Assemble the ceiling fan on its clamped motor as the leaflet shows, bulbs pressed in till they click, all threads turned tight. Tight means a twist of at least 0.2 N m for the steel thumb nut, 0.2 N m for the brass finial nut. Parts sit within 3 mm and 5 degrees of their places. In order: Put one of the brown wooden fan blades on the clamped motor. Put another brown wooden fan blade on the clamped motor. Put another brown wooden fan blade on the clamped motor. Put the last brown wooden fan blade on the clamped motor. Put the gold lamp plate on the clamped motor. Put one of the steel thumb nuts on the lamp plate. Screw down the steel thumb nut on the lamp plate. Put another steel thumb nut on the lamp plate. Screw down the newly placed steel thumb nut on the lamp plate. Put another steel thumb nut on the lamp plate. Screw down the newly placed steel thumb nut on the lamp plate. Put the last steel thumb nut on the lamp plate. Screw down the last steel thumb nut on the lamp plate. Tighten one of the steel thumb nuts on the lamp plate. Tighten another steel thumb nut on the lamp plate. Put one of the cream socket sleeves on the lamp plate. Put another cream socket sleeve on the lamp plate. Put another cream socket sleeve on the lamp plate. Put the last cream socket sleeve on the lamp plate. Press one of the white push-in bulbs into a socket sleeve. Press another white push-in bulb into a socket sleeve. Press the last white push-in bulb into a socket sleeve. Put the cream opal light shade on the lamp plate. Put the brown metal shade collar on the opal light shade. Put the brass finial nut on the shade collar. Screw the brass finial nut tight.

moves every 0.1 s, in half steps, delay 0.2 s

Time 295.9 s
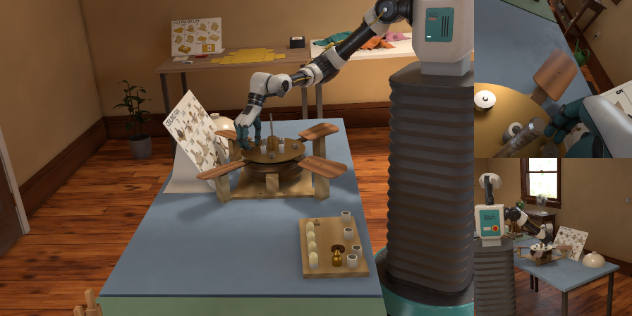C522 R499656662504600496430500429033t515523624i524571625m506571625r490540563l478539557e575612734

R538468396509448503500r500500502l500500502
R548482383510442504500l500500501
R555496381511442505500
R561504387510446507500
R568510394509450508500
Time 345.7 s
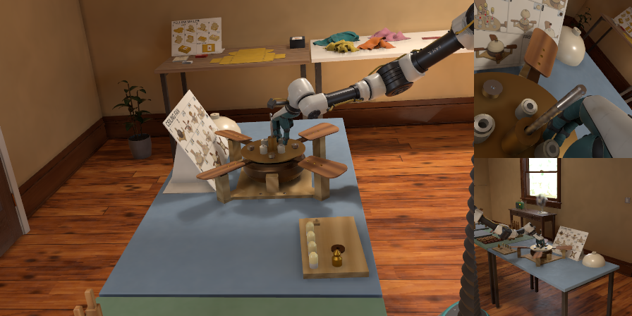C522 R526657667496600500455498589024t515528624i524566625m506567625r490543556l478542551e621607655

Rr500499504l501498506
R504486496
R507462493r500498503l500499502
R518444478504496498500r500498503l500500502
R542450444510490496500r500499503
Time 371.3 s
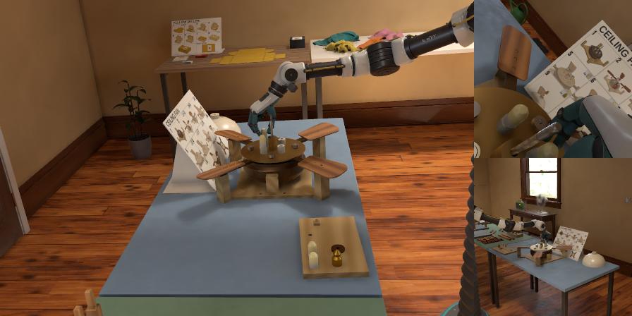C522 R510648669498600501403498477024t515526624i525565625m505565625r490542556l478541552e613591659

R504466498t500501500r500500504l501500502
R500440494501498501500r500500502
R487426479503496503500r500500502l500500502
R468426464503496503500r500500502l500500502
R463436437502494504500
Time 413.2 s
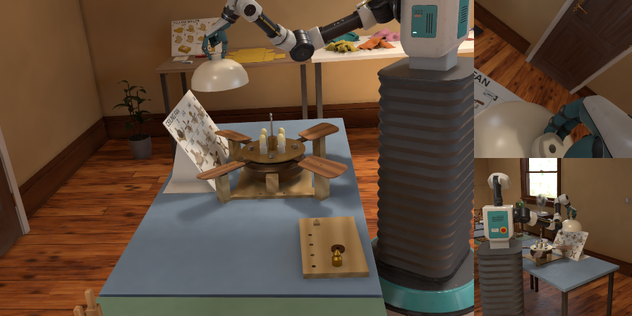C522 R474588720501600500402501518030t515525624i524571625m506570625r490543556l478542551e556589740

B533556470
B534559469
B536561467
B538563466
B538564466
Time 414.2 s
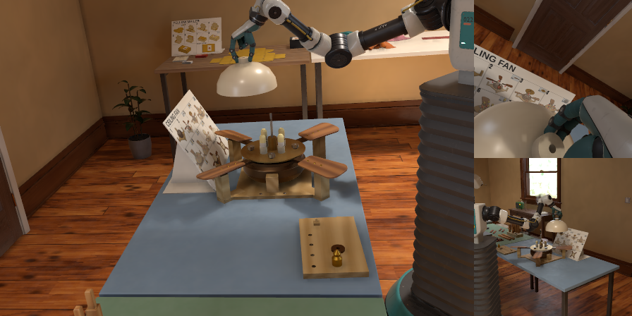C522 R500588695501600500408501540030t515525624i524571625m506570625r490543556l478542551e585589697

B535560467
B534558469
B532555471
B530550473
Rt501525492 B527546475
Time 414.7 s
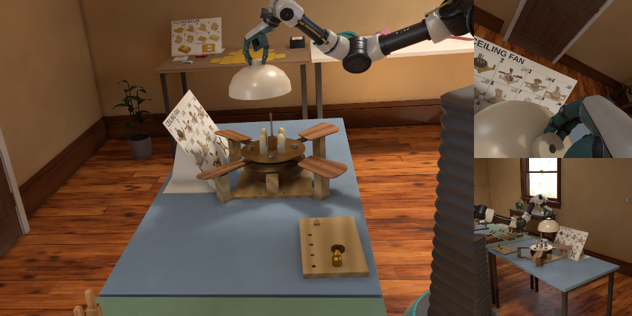C522 R511588680501600500414501550030t515525624i524571625m506570625r490543556l478542551e596589672

B525542477
B522538479
B518533483
B515527486
B512521489
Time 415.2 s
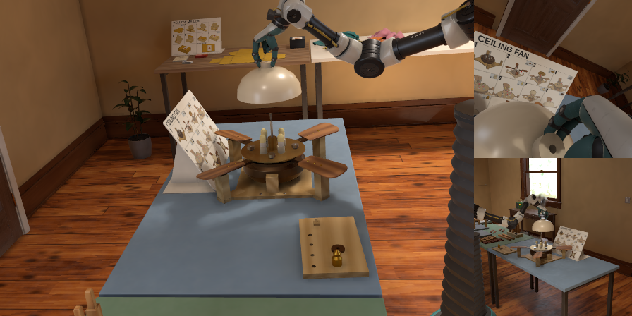C522 R518588668501600500418501558030t513525624i524570625m506570625r490543556l478542551e602589653

B508515492
B504508495
hold
hold
hold
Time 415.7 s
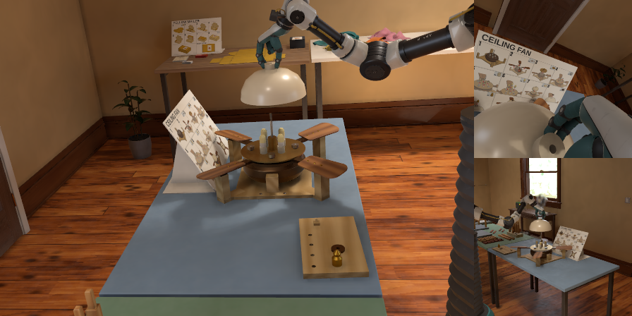C522 R521588662501600500421501561030t513525624i524570625m506570625r490543556l478542551e604589644

hold
Rt504525492m500487495
hold
hold
hold
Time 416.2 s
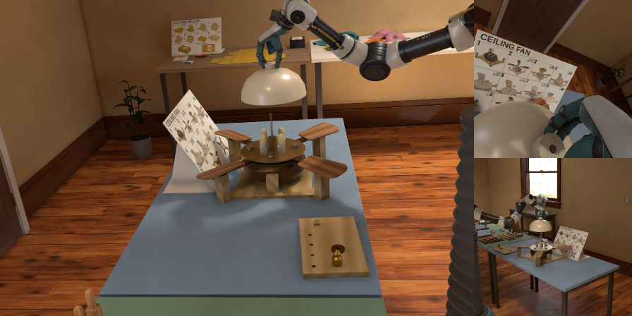C522 R521588663501600500421501561030t513525624i524570625m506570625r490543556l478542551e604589644

hold
hold
R496520490501498501500
R485550483501496501500
R485584483500496503500
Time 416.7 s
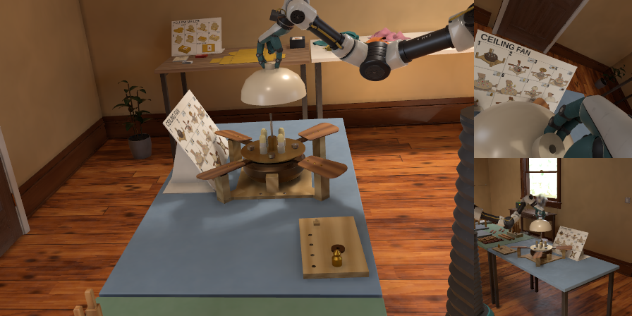C522 R521588663501600500421501561030t514525624i524570625m506570625r490543556l478542551e604589644

R493600490500498503500
R498602496
R503592497
R504576498
R504558498
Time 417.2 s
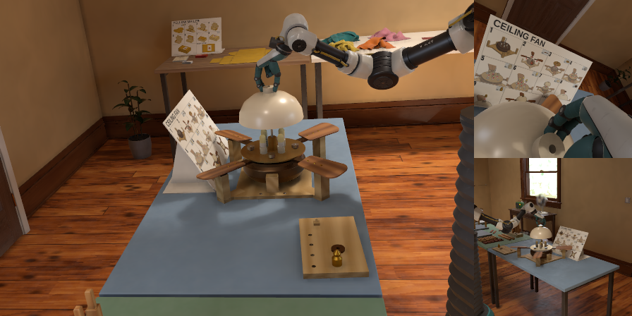C522 R518610660500600501419500559030t514525624i524570625m506570625r490543556l478542551e610598646

R503528497
R503506497
hold
hold
hold
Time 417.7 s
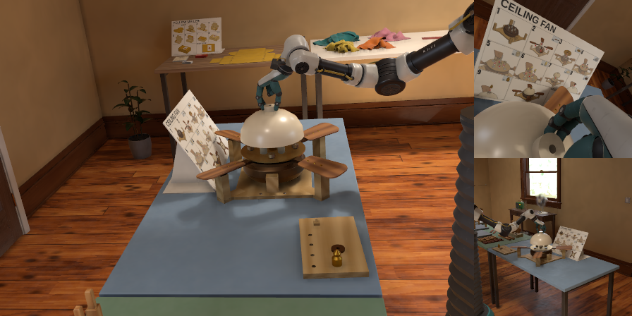C522 R518623660500600501419499559030t514525624i524570625m506570625r490543556l478542551e615603646

hold
R504494501
hold
hold
hold
hold
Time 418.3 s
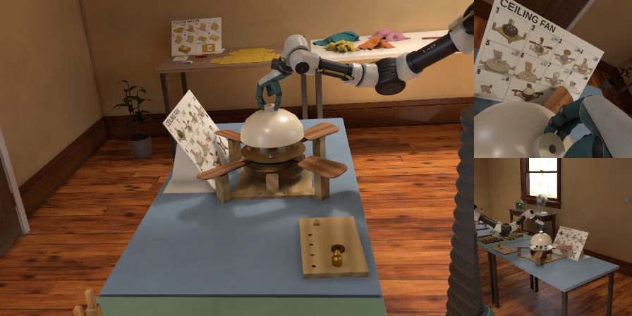C522 R518623661500600501419499559030t514525624i524570625m506570625r490543556l478542551e615603647

R503494497
R503496497
R503502497
R504506498
R504506498
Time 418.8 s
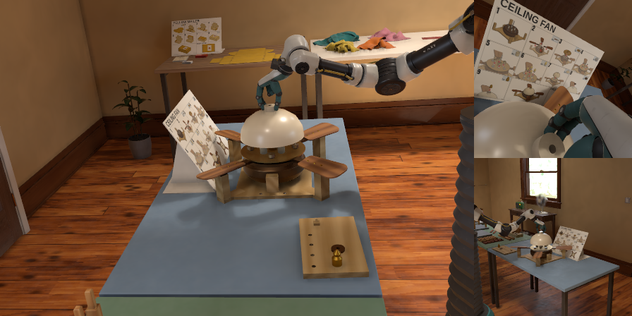C522 R518623661500600501419499559030t514525624i524570625m506570625r490543556l478542551e615603647

R503504500501500501500
R503504500
R504506498i498484495
R504506498
R503506497
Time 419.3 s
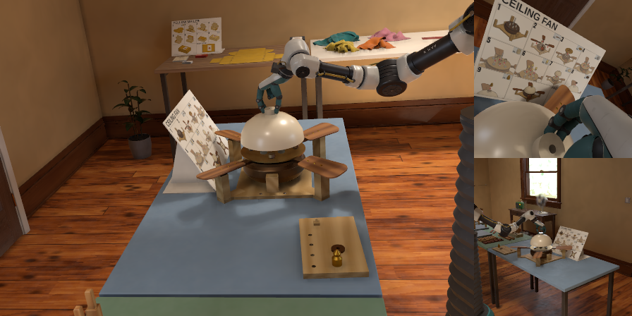C522 R518626661499600501419499559030t514525624i524570625m506570625r490543556l478542551e616604647

R503506497
R504506498
R503506500
R503504500
R503504497
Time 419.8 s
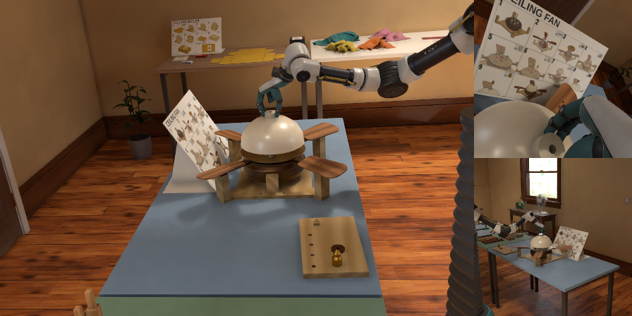C522 R518630661499600501419499559030t514525624i524570625m506570625r490543556l478542551e616605646

R503506497
R503506497
R504506498
R504506498
R503506500
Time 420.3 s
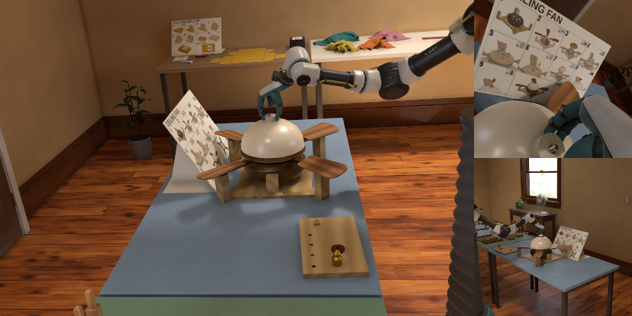C522 R518633660499600501419499559030t514525624i524570625m506570625r490543556l478542551e617606646

R503504500
R504502498
hold
hold
hold
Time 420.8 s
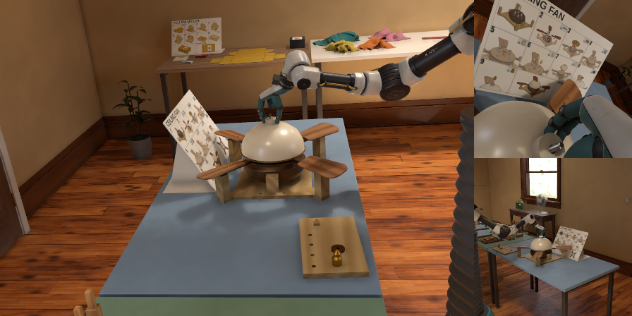C522 R518635661500600501419499559030t514525624i524570625m506570625r490543556l478542551e618607645

R501496499t502513497i499492498m500494498
Rt500501500i500499500m500499500
Rt500498500i500502500m500502500
Rt500496500i500504500m500504500
Rt500490500i500510500m500510500r500499502l500499501
Rt501490500m500510500r500496503l500500503
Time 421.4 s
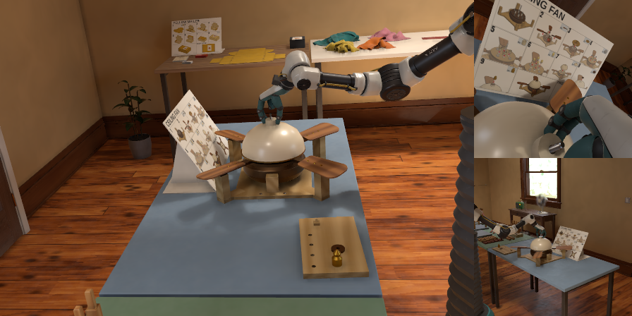C522 R518636661499600501419499559034t514522624i524572625m506572625r490543556l478542551e617607645

Rt501494500i499505500m500505500r500499505l500499503
Rt501499500i499500500r500499504l501498506
R504482498r500500507
R504454498r500499505l500500503
R501436482497490500500r500500504l500500502
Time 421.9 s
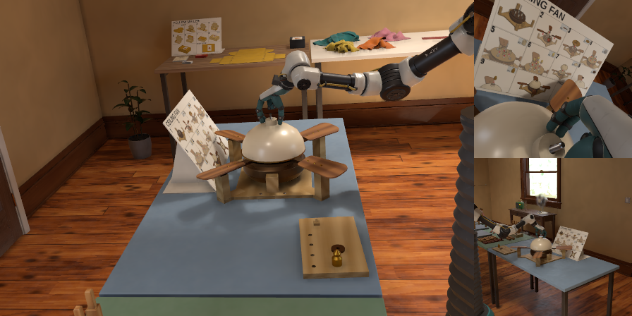C522 R518636660499600501419499559051t515514624i524580625m506580625r490541561l478540556e618607645

R499438449493472502500
R508458419494458503500r500500501
R530488407499452501500l501500501
R540508408503454500500
R538516423504460498500
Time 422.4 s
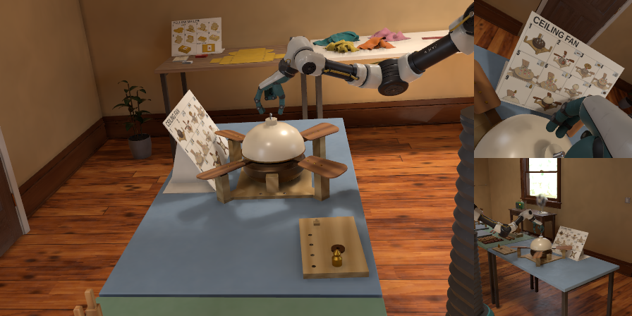C522 R519624649498600498409499541051t515514624i523579625m506580625r490540566l478539559e617604648

R525512444504470498500
R512506473
hold
hold
hold
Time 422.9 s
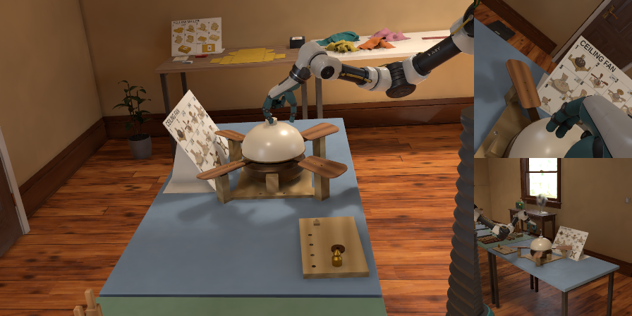C522 R525627635499600501401499516051t515514624i523579625m506580625r490540566l479539560e623607651

hold
hold
hold
R500496497
hold
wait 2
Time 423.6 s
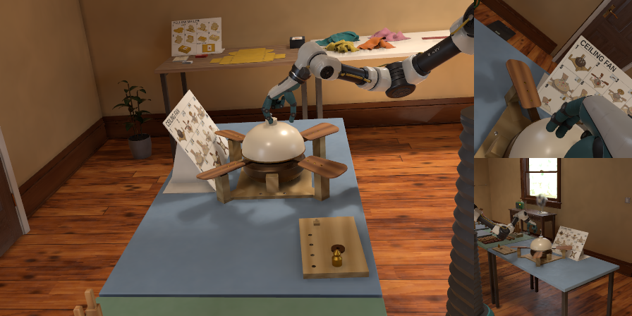C522 R525627635499600501401499516051t515514624i523579625m506580625r490540566l479539560e623607650

Rt500499500i500502500m500499500
Rt500494501i499508501m500490497
Rt500485501i496517501m499471479
Rt500478499i493522499m500466459
Rt500480498i494517498m501478460
Ri495509498m501491474
Ri498503499m500499489
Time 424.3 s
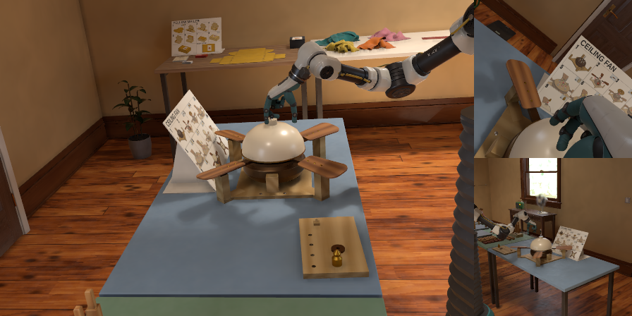C522 R525627635499600501401499516059t515500625i520596626m505552604r490540566l479539560e623607650

Rm500499494
Rm500500496
hold
R507504484500492500500t500515501i500489501
R514516459500478500500t500516501
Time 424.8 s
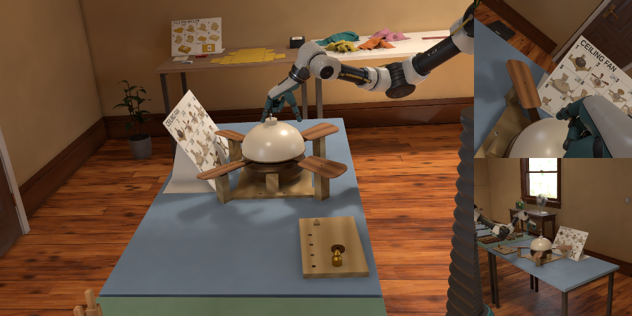C522 R525627635499600501401499516072t515488623i515606624m506544575r490540566l479539560e623607650

R521528429500464500500t500514498i500487499
R526538406500452500500t500509493i500486489
R530544390499444499500t501511485i501485483
R532548385499440499500t501510485i501490485
R534548383500438500500t500504491
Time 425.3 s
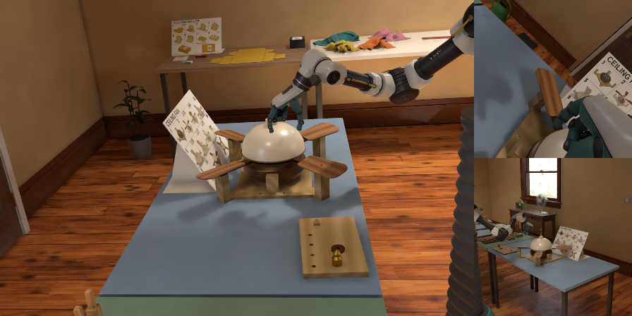C522 R528633622499600501400499493045t515506622i515588622m506544575r490540566l479539560e625613647

R534550383500438500500t499502497i499500500
R532548382499438501500t500507498i500495499m500500498r500500498l500500498
R532546382497438500500t500502500i500497499m500500499r500500499l500499500
R535546382499436499500t500505499i501494497m500500497r500500498l500500498
R534544380500436500500t500498499i499503500m500500501r500500501l500500501
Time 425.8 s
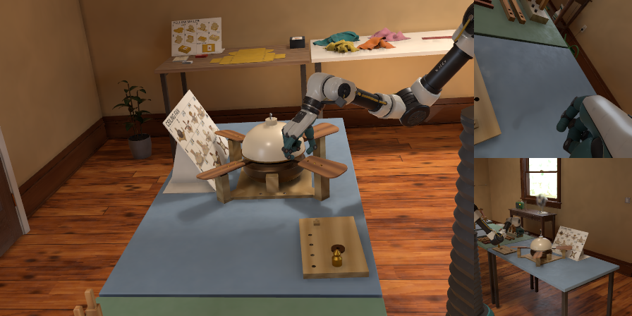C522 R536646592499600500419500442029t515516608i516577608m506544574r490540566l479539559e627625628

R535540379500436500500i499503501
R535536379500436500500
R535534379500436500500t500498500
R534536380500436500500
R533538390500442500500
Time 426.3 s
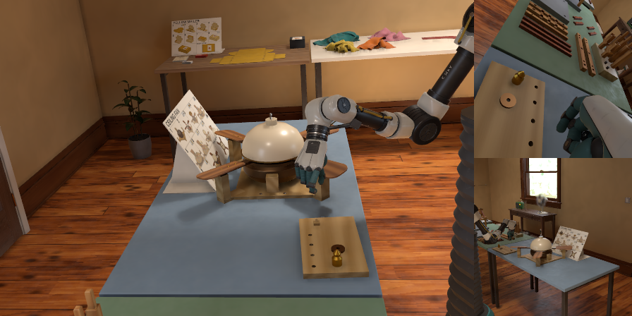C522 R545658561500600500464500407028t516517607i516577608m506544574r490540566l479539559e625630601

R529544406499450501500
R521548432499464501500
R513550463501480501500
R505538486501492501500
R504518496
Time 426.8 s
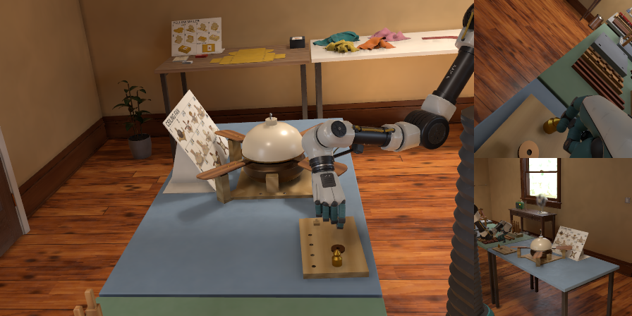C522 R552670535501600500511500401029t516516607i516577608m506544574r490540566l479539559e622624579

R501500499499500501500
hold
hold
R503516500
R503534500
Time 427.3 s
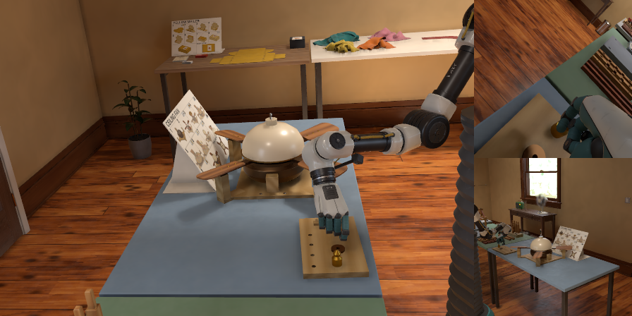C522 R552676533500600500515500401029t516516607i516577608m506544574r490540566l479539559e621623577

R503544500
R501542499
R503536500
R503528500
R503514500
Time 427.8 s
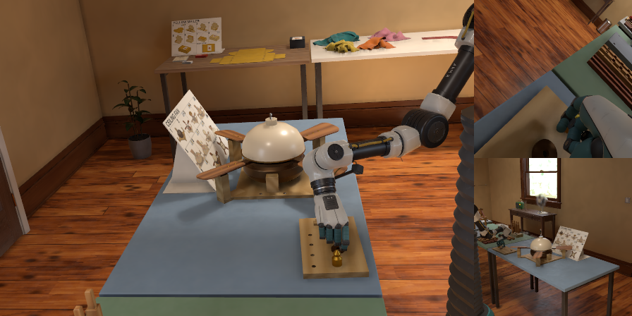C522 R552684533500600500515500401029t516516607i516577608m506544574r490540566l479539559e620623577

hold
hold
Rt501505500i501495500
R503500500
Ri501495500
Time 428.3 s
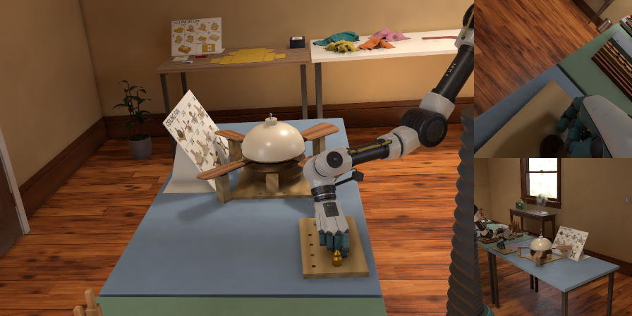C522 R552688533500600500515500401029t516516607i516577608m506544574r490540566l479539559e619622577

R503500500t500503500i499502500
R503502500i499503500
Rt500502500
Rt500502500
Rt501504500
hold
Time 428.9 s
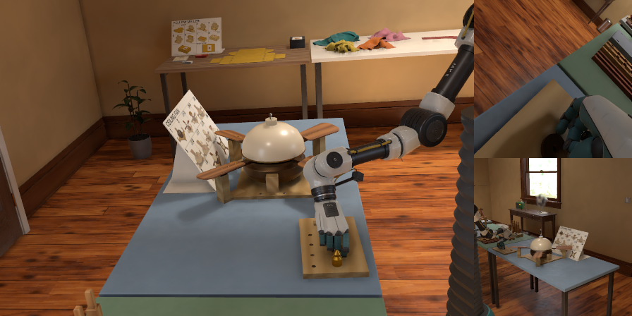C522 R552689533500600500515500401021t517522606i517574607m506544574r490540566l479539559e619622577

hold
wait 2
Rt500498500i500500501
Rt500500499i500497500m500500499r500500499l500500499
Rt500504499i501494499m500500497r500500497l500500497
Rt500507498i501492498l501500497
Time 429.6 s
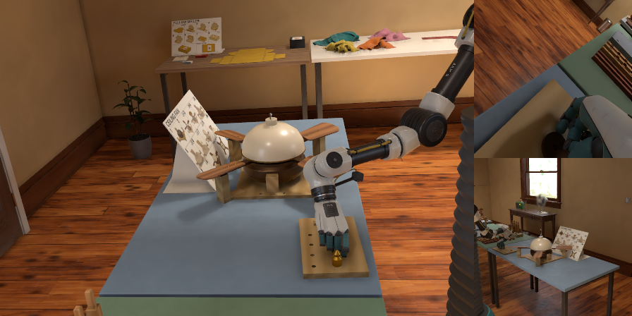C522 R552689533500600500515500401018t517525606i517574607m506544574r490540566l479539559e619622577

R503500500m500500497r500500497
Rt501508499i501493499m500500497r500500497l501501498
Rm500500497l501501498
Rm500500497r500500497l500500498
Rm501500497r500500497l500500498
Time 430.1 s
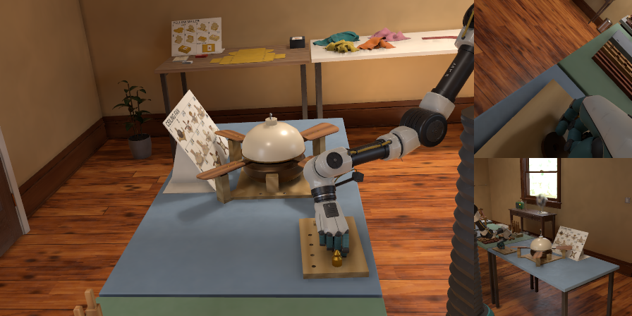C522 R552689533500600500515500401017t517526605i517571606m506544570r490540562l479539556e619622577

R501492499
R503470500t501508497i501493498m500500497r500501497l500501498
R500444506500502500500
R492428537500508500500
R483426573500516500500t501509497i501492498m500501498r499501499l500501499
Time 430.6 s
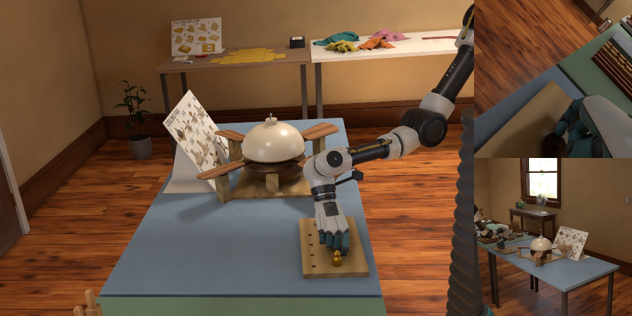C522 R552687533500600500515500401016t517526607i517570607m507544566r490540558l479540553e620623577

R473434601500524500500
R470444613500526497500
R469452617500528497500r500502499
R468454618500528497500
R469456617500528500500
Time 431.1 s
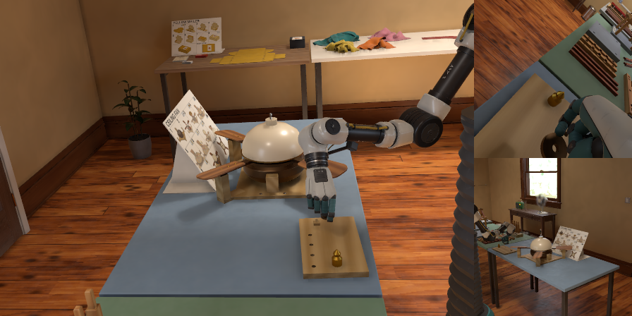C522 R547670552500600500499500400016t517526607i517570607m506545563r490541556l478542551e621627592

R468454618500528500500
R469452617500528500500
R469450614499528499500
R470448613499526499500
R469442614500526500500
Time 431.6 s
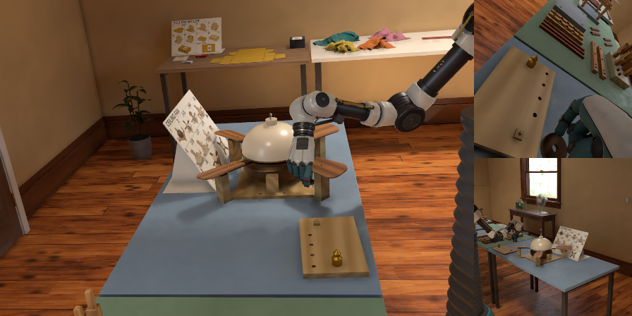C522 R538659583501600500474500403016t517526607i517570607m506545563r490543556l478542551e619623620

R470442613501526499500
R472440611501528499500
R472436611500528500500
R473434610500526500500
R472432608500526500500
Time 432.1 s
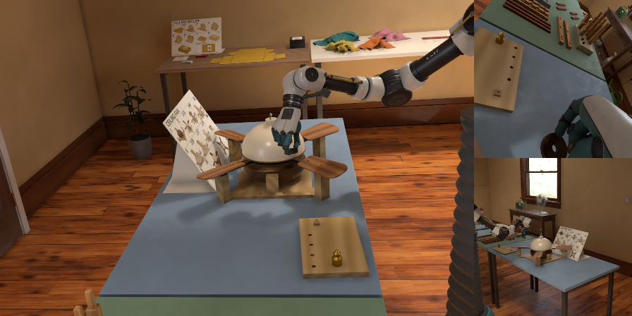C522 R530645613502600499452500412016t517526607i517570607m506545563r490543556l478542551e617609642

R472434605500526500500
R472436608500526500500
R473440607500524500500
R474452603500524500500
R477472588500522500500
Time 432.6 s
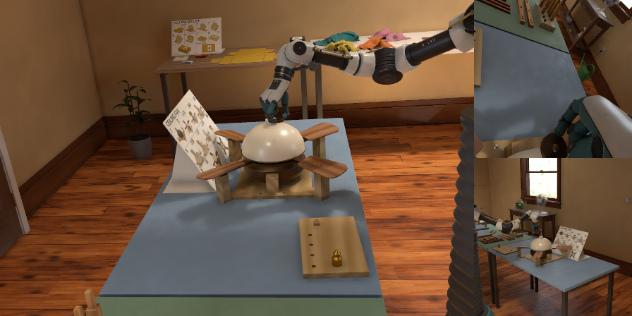C522 R522629641502600498432500426016t517526607i517570607m506545563r490543556l478542551e614594653

R487508554501514499500
R496532521
R501530501
hold
hold
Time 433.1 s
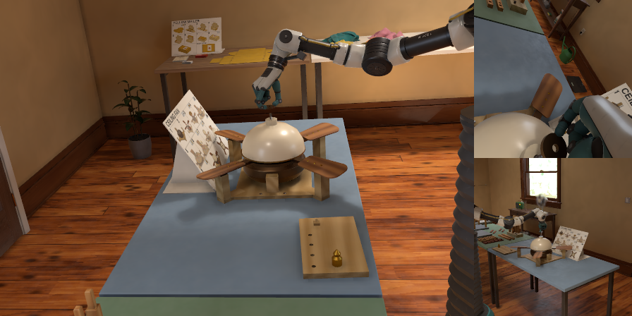C522 R517627660503600496422500437016t517526607i517570607m506545563r490543556l478542551e607587650

hold
hold
R506496497
R507496496
hold
hold
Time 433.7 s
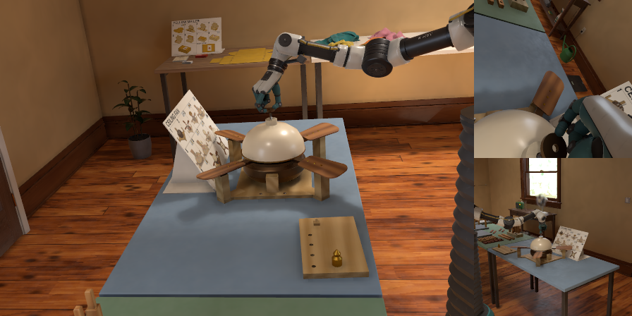C522 R517628660503600497422500437016t517526607i517570607m506545563r490543556l478542551e607587649

hold
R507494501504502504500
R511494503509502505500
R511494503507500504500
hold
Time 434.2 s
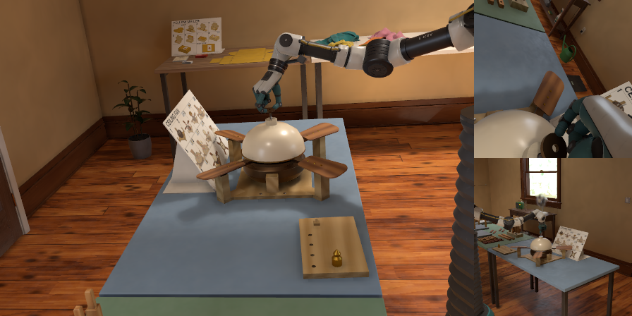C522 R517628660502600498422500438016t517526607i517570607m506545563r490543556l478542551e608588650

hold
hold
R503496497
R503496497501500499500
R503498497
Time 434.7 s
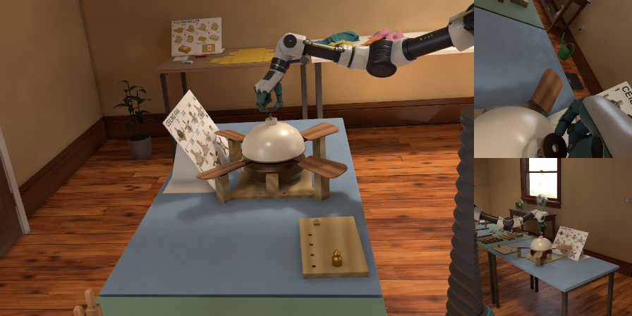C522 R518628661500600501422501438016t517526607i517570607m506545563r490543556l478542551e611589653

R501500496501500499500
R504506496
R506508497
R506508500
R504506498500500500500
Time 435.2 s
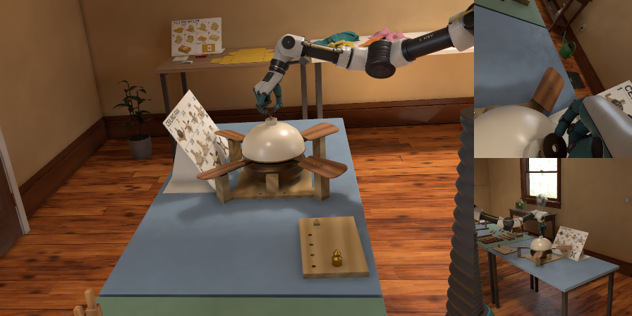C522 R518630661501600502422502438016t517526607i517570607m506545563r490543556l478542551e610589651

R504506498
R504506498
R504508498
R504508498
R504508498
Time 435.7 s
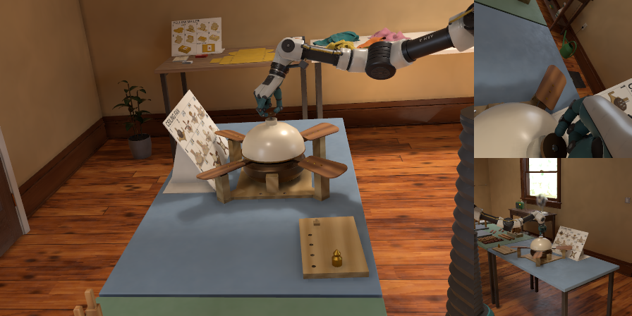C522 R518632661501600502422502437016t517526607i517570607m506545563r490543556l478542551e610590651

R504508496
R504506496
R504502498
R504498498
hold
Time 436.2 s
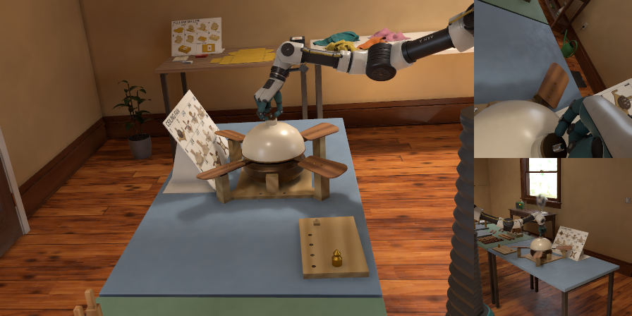C522 R518635661502600502422503437016t517526607i517570607m506545563r490543556l478542551e610591650

hold
Rt501507497i501495499
Rt500502499i500498500
Rt500499500i500501500
Rt500496501i500503500
Rt499494502i499505500
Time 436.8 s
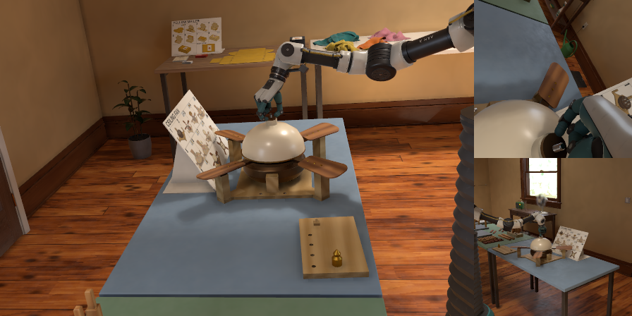C522 R518636661501600502422502437017t517526607i517570608m506545563r490543556l478542551e610591650

Rt498492500i499506500m500499505r500498504l500499501
Rt499495499i500503500m500498507r500499504l501498505
Ri500501500m500498508r500498507l500499504
R506490497m500500506r500500504l500499503
R504466498m500501504r500500503l500500502
